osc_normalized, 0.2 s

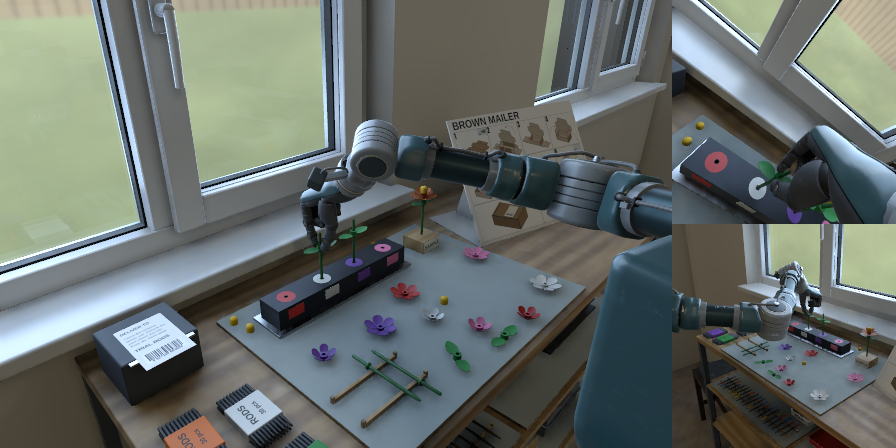R 671 62 930, 5 3 -100, 95 30 6, 3, tips 16 32 125, 16 58 126, 6 43 68, -10 41 61, -21 40 55. Base. Camera -43 375 1329, 82 -40 -42, -45 -89 -3

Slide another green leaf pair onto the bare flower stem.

[0.000, 0.000, 0.000, 0.000, 0.000, 0.000, 0.88, -0.001, -0.012, 0.001, 0.000, 0.007, 0.001, 0.000, 0.000, 0.000, 0.000, 0.000, 0.000, 0.000, 0.000, 0.000, 0.000, 0.000, 0.000]
